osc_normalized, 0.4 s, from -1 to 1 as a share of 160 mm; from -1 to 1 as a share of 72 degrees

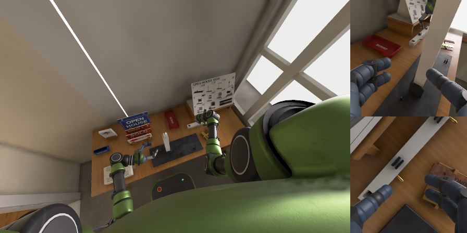R 496 -410 809, 13 -21 -97, -67 -74 7, 46, tips 0 -32 146, 12 31 147, -12 31 147. L 384 39 909, 43 -83 -36, -88 -47 3, 49, tips 0 34 145, 12 -33 147, -12 -33 146. Base. Camera 97 -24 1723, 50 -18 -85, -34 -94 0

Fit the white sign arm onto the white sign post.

[0.118, 0.194, -0.096, 0.092, 0.017, -0.325, 0.27, 0.000, 0.000, 0.000, 0.000, 0.000, 0.000, 0.000, 0.000, 0.000, 0.000, 0.000, 0.000, 0.000, 0.000, 0.000, 0.21, 0.000, 0.000, 0.000, 0.000, 0.000, 0.000, 0.000, 0.000, 0.000, 0.000, 0.000, 0.000]
